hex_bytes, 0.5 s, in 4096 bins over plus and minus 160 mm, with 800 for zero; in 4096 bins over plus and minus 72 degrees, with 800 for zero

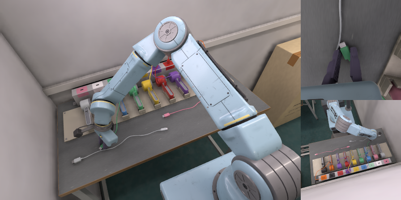R -251 623 348, -26 93 -25, -69 0 72, 20. Base. Camera 640, -6 73 68, 100 8 0

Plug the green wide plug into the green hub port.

78080E7CD808B227FBB86800800800
